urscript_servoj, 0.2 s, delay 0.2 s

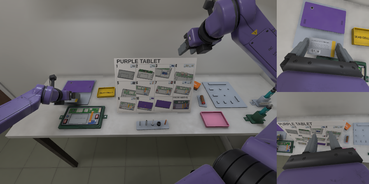R joints 155 87 64 120 45 116 5, 460 -411 358, 62 -16 -77, -25 -97 0, 40. L joints 94 24 67 64 78 40 11, 741 110 57, 59 -27 -76, -42 -91 -1, 91. Torso joints 684. Base. Head -26 46. Camera 123 -35 601, 63 -30 -72, -43 -90 0
servoj([2.7088, 1.5189, 1.1221, 2.0968, 0.7842, 2.0277, 0.0863]) # right
rq_move(147) # right
servoj([1.6444, 0.4170, 1.1742, 1.1182, 1.3610, 0.6985, 0.1940]) # left
rq_move(8) # left
set_torso([0.684])
set_base([0.000, 0.000, 0.0000])
set_head([-0.4492, 0.7990])

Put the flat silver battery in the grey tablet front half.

servoj([2.7099, 1.5186, 1.1230, 2.0963, 0.7838, 2.0299, 0.0848]) # right
servoj([1.7765, 0.6250, 1.0857, 1.6541, 0.9584, 0.7518, 0.6866]) # left
rq_move(19) # left
set_base([0.000, 0.000, -0.0001])
